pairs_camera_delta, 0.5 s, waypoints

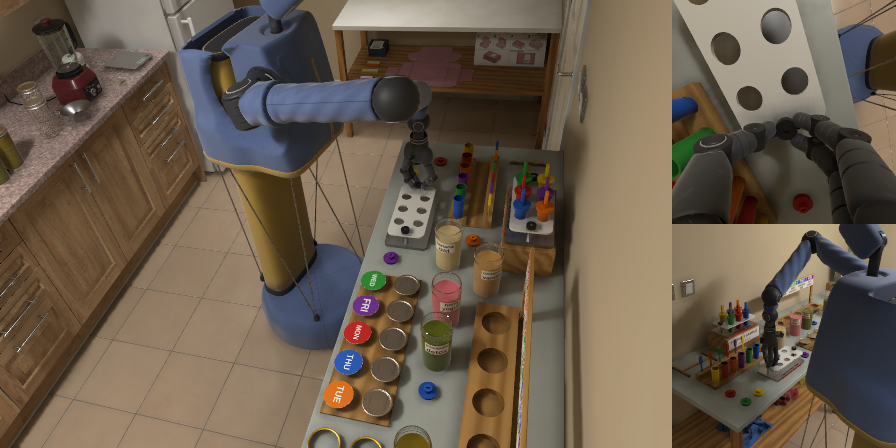R 301 -149 2046, 11 73 68, -75 -39 54, 19, tips 0 -21 176, 15 20 178, -15 20 178. Base. Camera 1397, -11 -73 -68

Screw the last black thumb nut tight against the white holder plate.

position x=-2 y=+0 z=+0 rotation rx=+6.0 ry=+40.6 rz=+38.1 grip=-15 thumb thumb_x=+0 thumb_y=+10 thumb_z=-4 index index_x=+0 index_y=-8 index_z=-3 middle middle_x=+0 middle_y=-7 middle_z=-3 | base forward=+0 left=+0 turn_left=+0.0
